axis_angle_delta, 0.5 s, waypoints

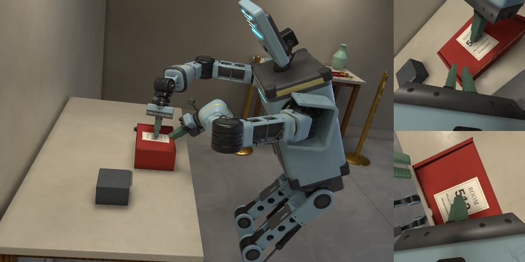R 572 -9 903, 5 43 -90, 100 -9 1, 0. L 503 79 944, 70 -16 -70, -63 -60 -49, 13. Base. Camera 558 1504 1627, -9 -91 -41, -99 3 15

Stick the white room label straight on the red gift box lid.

right position: -1.6 -0.1 0.8; rotation: -0.73 0.63 0.27 0.2
left position: 0.3 4.9 1.0; rotation: -0.77 0.38 0.51 20.4
base: 0.0 0.0 0.0
